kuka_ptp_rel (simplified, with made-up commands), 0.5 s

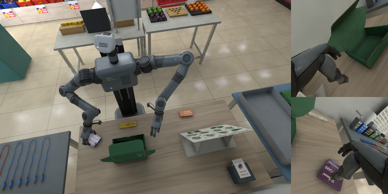R joints -23 54 -18 140 0 -84 84, 395 -325 881, 5 2 -100, 77 -64 2, 73, tips 17 2 123, 28 91 125, 6 91 124, -13 41 67. L joints 87 92 -120 136 8 -26 88, 489 163 959, 15 -9 -99, -87 46 -17, 73, tips 17 -2 124, 28 -91 125, 6 -92 124, -13 -40 66. Torso joints 675. Base. Camera 846 36 1975, -54 12 -83, 26 96 -4

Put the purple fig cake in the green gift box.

R: PTP_REL {A1 -2.42, A2 -0.88, A3 2.29, A4 0.48, A5 0.71, A6 -2.07, A7 -0.67}
R: GRIP(72.8)
L: GRIP(72.6)
